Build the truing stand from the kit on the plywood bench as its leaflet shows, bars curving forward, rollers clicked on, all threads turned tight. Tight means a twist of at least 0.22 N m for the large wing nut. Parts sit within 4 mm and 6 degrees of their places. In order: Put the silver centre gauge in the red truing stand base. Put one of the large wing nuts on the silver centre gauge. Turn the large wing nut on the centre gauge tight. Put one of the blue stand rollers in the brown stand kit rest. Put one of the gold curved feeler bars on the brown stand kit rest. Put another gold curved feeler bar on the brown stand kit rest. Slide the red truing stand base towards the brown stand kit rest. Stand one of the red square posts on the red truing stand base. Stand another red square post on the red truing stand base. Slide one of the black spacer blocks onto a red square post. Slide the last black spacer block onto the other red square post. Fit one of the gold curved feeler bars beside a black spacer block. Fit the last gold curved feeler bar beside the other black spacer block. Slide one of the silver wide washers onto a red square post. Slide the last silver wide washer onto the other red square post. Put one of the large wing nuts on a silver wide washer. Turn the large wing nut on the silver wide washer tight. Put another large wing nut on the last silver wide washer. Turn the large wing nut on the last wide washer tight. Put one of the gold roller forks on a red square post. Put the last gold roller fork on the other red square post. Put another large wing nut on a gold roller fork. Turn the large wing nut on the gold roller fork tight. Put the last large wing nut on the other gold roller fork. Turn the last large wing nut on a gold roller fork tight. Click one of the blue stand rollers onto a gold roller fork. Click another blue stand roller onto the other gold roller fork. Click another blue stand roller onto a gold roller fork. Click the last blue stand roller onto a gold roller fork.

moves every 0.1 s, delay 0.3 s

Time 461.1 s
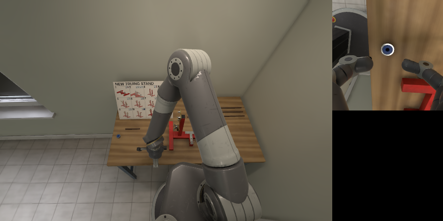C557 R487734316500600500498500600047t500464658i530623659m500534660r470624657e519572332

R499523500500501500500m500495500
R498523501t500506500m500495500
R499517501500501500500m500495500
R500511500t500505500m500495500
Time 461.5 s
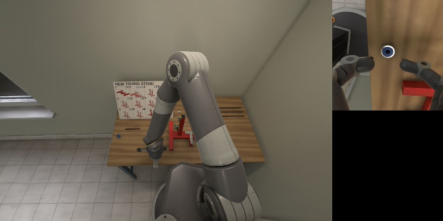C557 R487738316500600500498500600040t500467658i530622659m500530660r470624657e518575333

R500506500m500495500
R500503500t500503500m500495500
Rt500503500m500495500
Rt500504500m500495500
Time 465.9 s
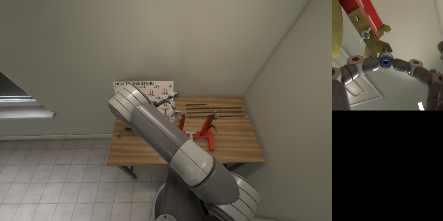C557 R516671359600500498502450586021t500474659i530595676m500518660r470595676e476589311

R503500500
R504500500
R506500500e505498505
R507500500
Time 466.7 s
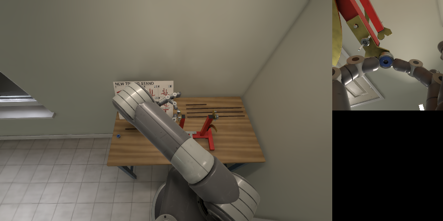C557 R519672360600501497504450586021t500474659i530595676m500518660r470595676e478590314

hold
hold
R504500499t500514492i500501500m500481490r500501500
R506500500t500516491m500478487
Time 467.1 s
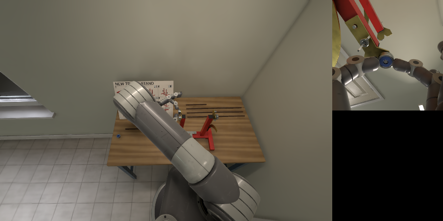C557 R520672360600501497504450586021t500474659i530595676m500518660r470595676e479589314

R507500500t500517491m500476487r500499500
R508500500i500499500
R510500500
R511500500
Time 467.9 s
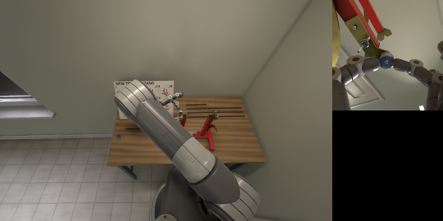C557 R522672360600501497503450586021t500475658i530595676m500519660r470594676e481588315

R508500500
R504500500
R500500500
R496500500
R493500500
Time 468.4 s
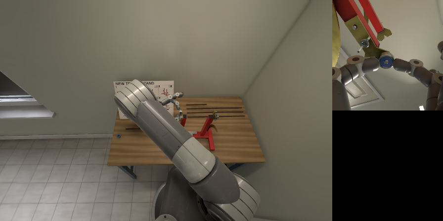C557 R522672360600501497503450586021t500475659i530595676m500519660r470594676e481588315

R492500500
R494499500
R496499500
hold
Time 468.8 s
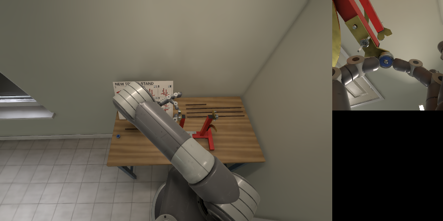C557 R519672360600501497503450586020t500474659i530595676m500518661r470594676e478590314

hold
R500499500t500509495m500488493
R502499500t500500499m500499500
R503499500t500498500m500501500
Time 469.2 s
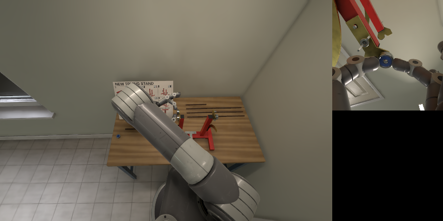C557 R517672360600501497504450586020t500474660i530595676m500518661r470594676e477591313

R503499500t500497500m500503500
R500500500t500496500m500505500
R495500500t500494499i500512494m500509499r500513494
R488500500t500498499i500520489r500520489
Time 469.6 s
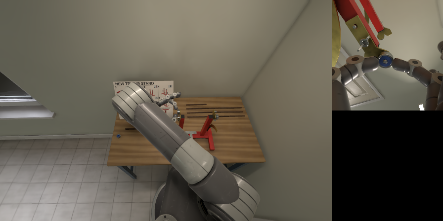C557 R518672360600501497503450586021t500473660i530595676m500518661r470594676e478590313

R483500500t500500499i500520488
R482500500t500502499i500516489r500516489
R484500500i500511491r500512491
R489500500i500507494r500509493
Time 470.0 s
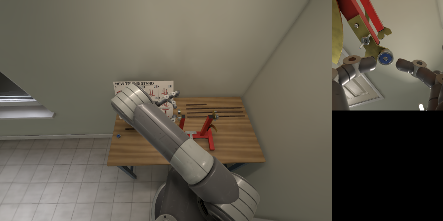C557 R516672360600501497504450586033t500469659i530605671m500525660r470606671e477591313

R494500500i500504496
Rr500502498
R500500500i500502499
Rr500501499
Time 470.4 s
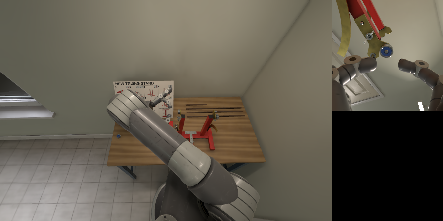C557 R509672360600501497503450586033t500470658i530622659m500527660r470622659e474594310

Rr500503497
R497500500499502501500t500496500m500504500
R483502499495507506500t500493500m500507500
R467506497490513512500
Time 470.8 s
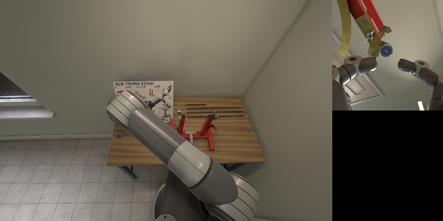C557 R509672360600501497504450586033t500470658i530625656m500527660r470622660e473595310

R453514495488517521500r500504496e503518512
R445523495488519529500e510519519
R444528496489517534500e517514523
R446531496493513537500
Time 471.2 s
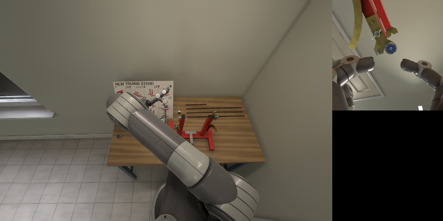C557 R501673359599510486517458589044t500466658i530625657m500533660r470622659e472598310

R449530498497508536500
R451529499501505535500
R453530499504502533500
R454530499507500531500
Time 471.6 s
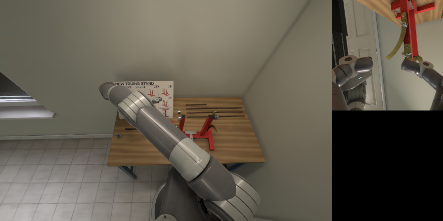C557 R477686356578548460550489586047t500464658i530625657m500534660r470622659e479604319

R453532499509498529500
R450534499511496528500
R449537497512494526500
R448539496514492523500e503495500
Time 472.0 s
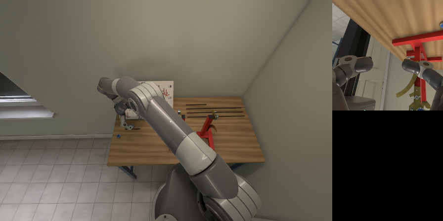C557 R455701356547579461552511585047t500464658i530625657m500534660r470622659e486598324

R450540495515491520500
R456537494514492517500
R465532495512492513500
R479525496510494509500
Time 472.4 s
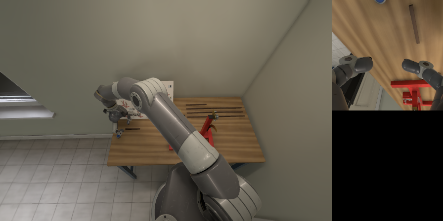C557 R433717356519596479539513591047t500464658i530625657m500534660r470622659e488595325

R489517497507496506500
R496508498504498504500
hold
hold
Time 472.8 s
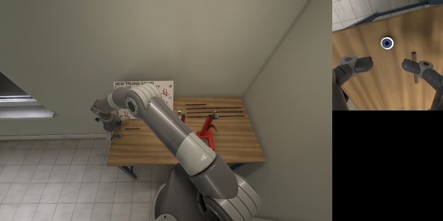C557 R418731354503600496526503597047t500464658i530625657m500534660r470622659e483599322

R499511501t500501500m500499500r500503498
R498523501500501500500t500504500m500495500
R498525501500501499500
R498518501m500495500
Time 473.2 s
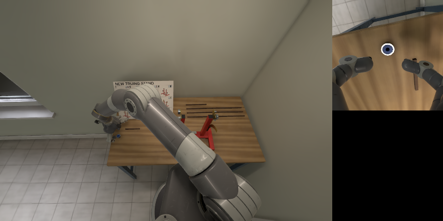C557 R417733354500600500524500597047t500464658i530625657m500534660r470622659e483598322

R500511500t500506500m500495500
R501507500m500495500
Rm500495500
Rt500503500m500495500
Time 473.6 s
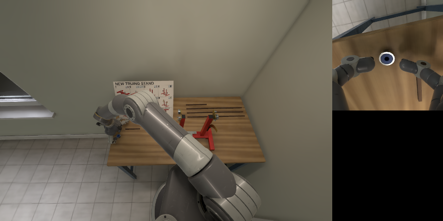C557 R416743355501600500525500597039t500467658i530625657m500530660r470624657e481607321

Rt500503500m500495500
Rt500503500m500495500
R500500500t500504500m500495500
Rt500504500m500495500
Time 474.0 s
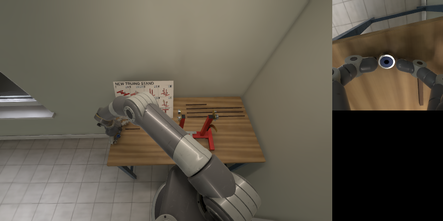C557 R416744355501600500525500597028t500472658i530625657m500524660r470625657e480608321

Rt500500499m500499499
Rt500502498i500498502m500494497r500497502
Rt500505496i500494505m500490494r500493506
Rt500507496i500493506m500487493r500492506
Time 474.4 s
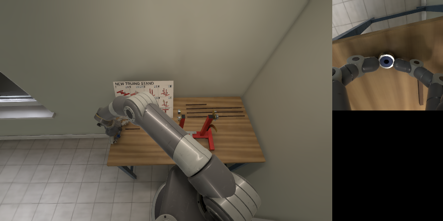C557 R416744355501600500525500597022t500475659i530625657m500520661r470625657e480608322

Ri500493506r500492506
R500498500t500509496i500492506m500486493r500492506
R500497500i500492506r500492505
R501493500i500492506r500492505
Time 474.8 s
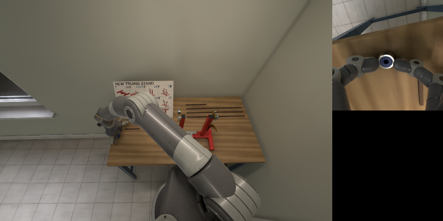C557 R416744355501600500525500597022t500474658i530619662m500519660r470617663e480608322

R502488499500501499500i500492505r500492505
R510480499501504494500i500495503m500487494r500492504
R521474497501507488500r500492504
R534467497501508484500i500496502r500493504
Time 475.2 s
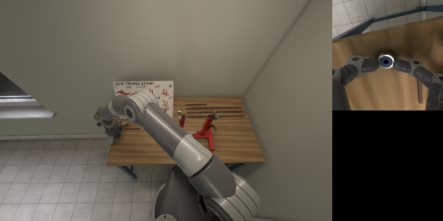C557 R416742355501600500525500597021t500474658i530610669m500519660r470608669e481607321

R547464496502508480500e497473488
R552463496503508478500i500495503r500496503
R553464496503508477500i500495502r500496502
R552464496503507476500
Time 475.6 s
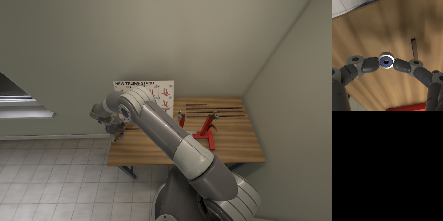C557 R428730354519598501534493594021t500474658i530604672m500519660r470599674e479598318

R552464496503506475500
R552463496503506474500i500496502
R551463496504505473500
R551463496504505473500
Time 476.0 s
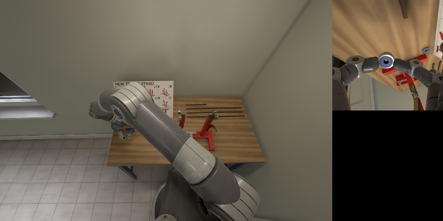C557 R451714352549587501540476589021t500474658i530598675m500519660r470595676e478587311

R551463496505505473500
R551462496505504473500
R551462496506504473500
R551462497507504473500
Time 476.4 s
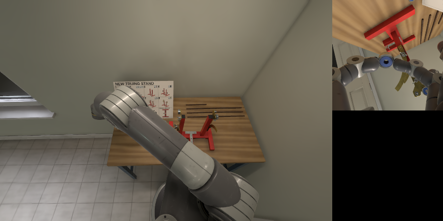C557 R475698350578563501534457583021t500474658i530595677m500519660r470594676e474584305

R551464497507503474500e492505491
R547468497507502477500
R541474498507502480500
R531482498506501484500
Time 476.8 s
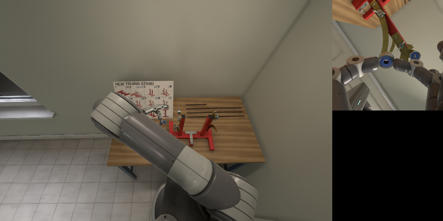C557 R497680348595530500520439577021t500474658i530595677m500519660r470594676e470584299

R522490499504500487500
R512496500503500492500
R505499500
R502499500500500499500
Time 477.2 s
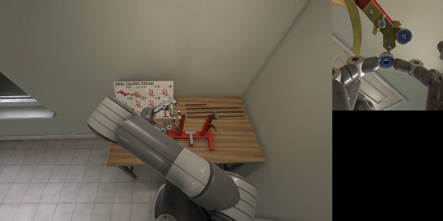C557 R513670347600505499504429570021t500474658i530595677m500519660r470594676e468585296

R501500500
hold
hold
R501503503
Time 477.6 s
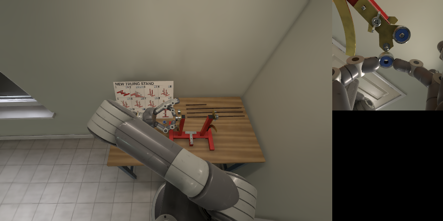C557 R515669347600500499501427569021t500474658i530595677m500519660r470594676e467588296

R501506506
R501507507
R501505506500501500500
R501503504
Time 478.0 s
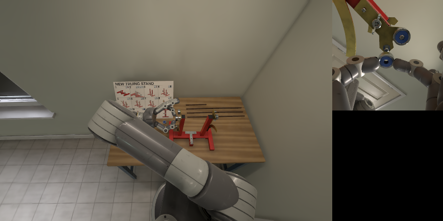C557 R515670348600500499501427569021t500474658i530595677m500519660r470594676e467589297

R501502502
R503501500
R504500500
R505499500
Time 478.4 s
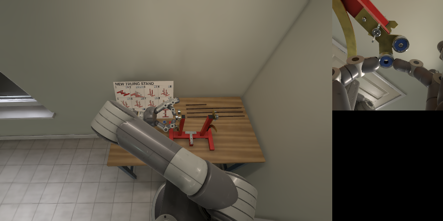C557 R516673351600500498501427569021t500474658i530595677m500519660r470594676e467592298

R506499500
R507500500
R507500500
hold
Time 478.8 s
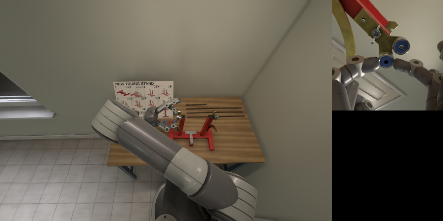C557 R517673351600500498501428569021t500474658i530595677m500519660r470594676e467591299

hold
hold
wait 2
R504500500t500512494i500501499m500481489r500502499
R507500500t500515493m500477487r500501500
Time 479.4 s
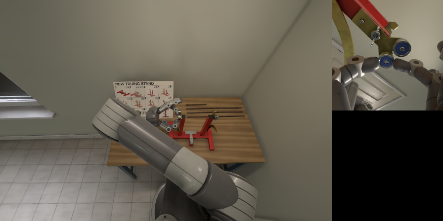C557 R519673351600500498501428569021t500474658i530595677m500519660r470594676e468591300

R507500500t500516492m500476486
R507500500
R509500500i500499500r500499500
R510500500
R511500500
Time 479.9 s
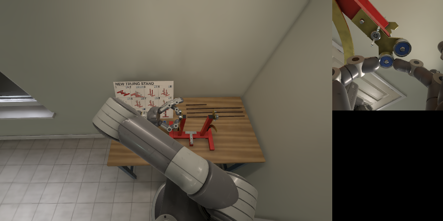C557 R521673351600500498501427569021t500474658i530595676m500519660r470596676e468590300

R512500500
hold
R511500500
hold
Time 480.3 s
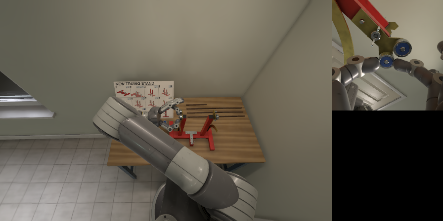C557 R522672351600500498501427569022t500475658i530594676m500520660r470595676e469589300

hold
R507500500
R503500500
R499500500
R495500500
R493500500
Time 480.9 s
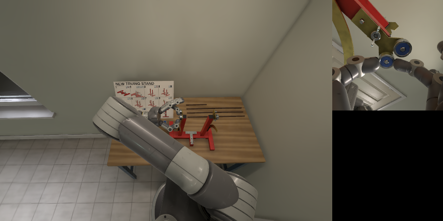C557 R522672351600500498501427569022t500475658i530594676m500520660r470595676e469589300

R493500500
R495500500
R497500500
hold
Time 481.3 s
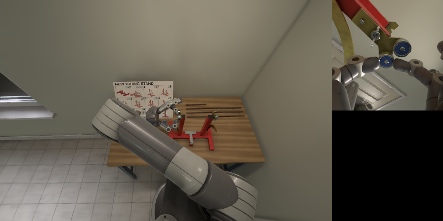C557 R519673350600500498501428569021t500474659i530594676m500519661r470595676e467591299

hold
R500500500t500509496m500488494
R502500500t500500499m500499500
R503500500t500498500m500501500
R503500500t500497500m500503500
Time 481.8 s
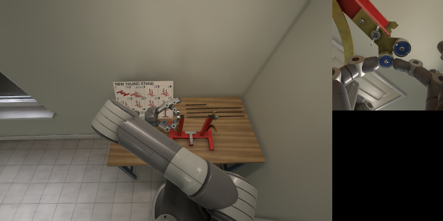C557 R518673351600500498501427569021t500474659i530594676m500519661r470595676e467591299

R500500500t500495500m500505500
R495500499i500513494m500508500r500512494
R488500499t500498499i500517491m500506499r500517491
R483500500t500500499i500520488r500517490
